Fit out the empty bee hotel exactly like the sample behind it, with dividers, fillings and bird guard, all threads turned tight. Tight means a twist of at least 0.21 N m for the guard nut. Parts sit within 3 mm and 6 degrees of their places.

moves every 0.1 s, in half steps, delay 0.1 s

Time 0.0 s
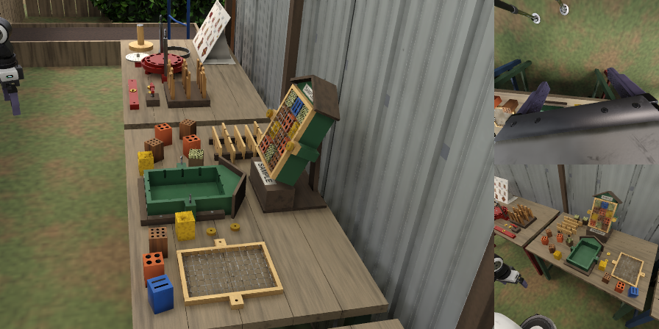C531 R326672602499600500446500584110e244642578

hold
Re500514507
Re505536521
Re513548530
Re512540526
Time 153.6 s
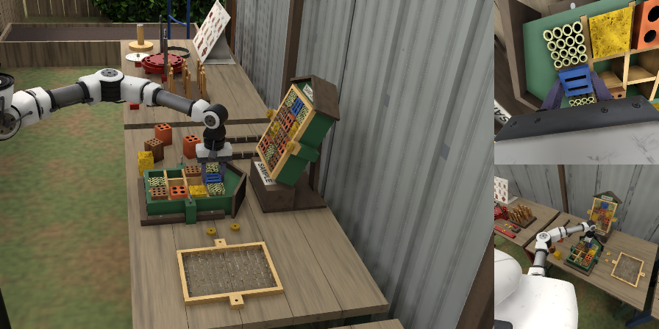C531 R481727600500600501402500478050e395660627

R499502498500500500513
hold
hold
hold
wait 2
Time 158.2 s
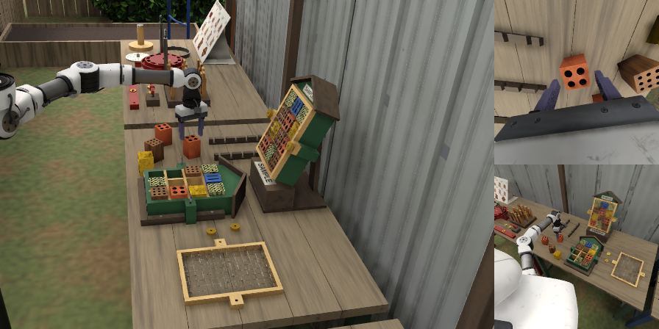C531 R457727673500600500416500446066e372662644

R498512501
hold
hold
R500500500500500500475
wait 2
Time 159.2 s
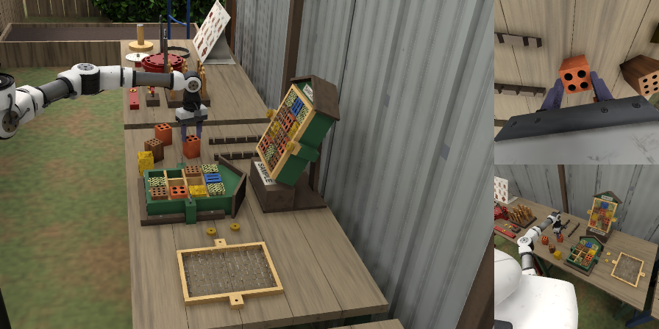C531 R457728673500600500415500447050e371662644

hold
R500486500
R502468499
R504438495500502500500
R504416489500506500500
R511404472500510500500
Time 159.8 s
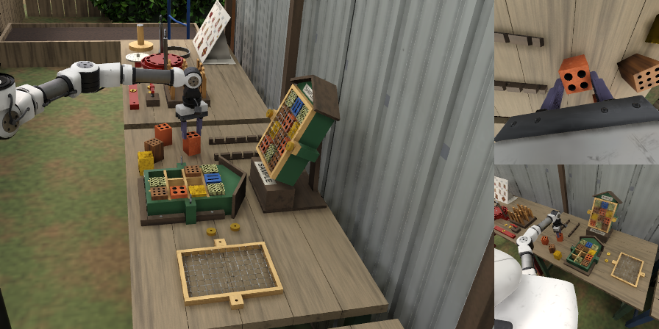C531 R457720672500600500415500447050e371657644

R518404454500512500500
R531424427499514498500
R536450411500512500500
R540478396500512500500
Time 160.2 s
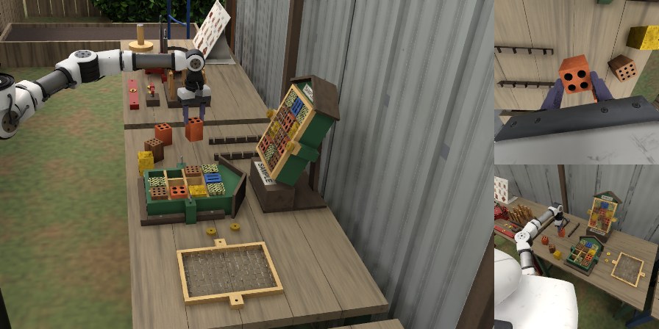C531 R461704661500600500411500455050e374649642

R538490393500512500500
R531498390500514500500
R522498389500514500500
R513498386499512498500
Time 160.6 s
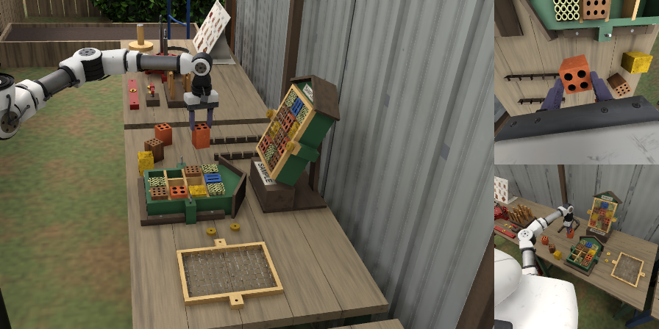C531 R468702642500600500407500462050e378648639

R503496386497512500500
R494496385498512501500
R490500386500512500500
R487504395500512500500
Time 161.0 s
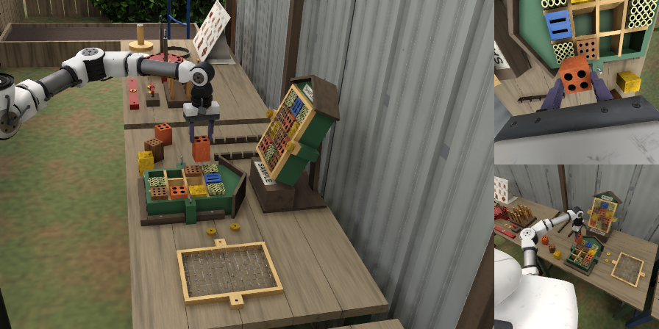C531 R469702618500600500404500471050e381647637

R487508412500510500500
R492514439498506501500
R495516464498504501500
R498512484
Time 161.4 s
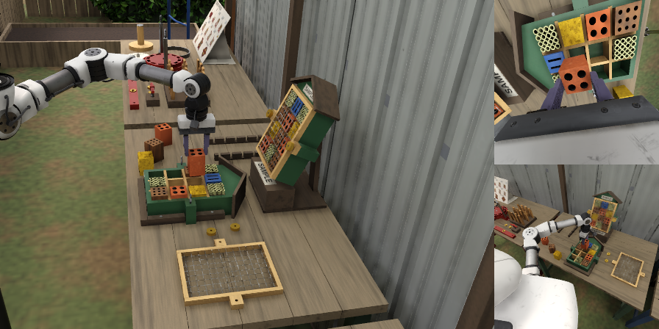C531 R466704600500600500403500477050e384647635

R498504494
hold
R500498500
hold
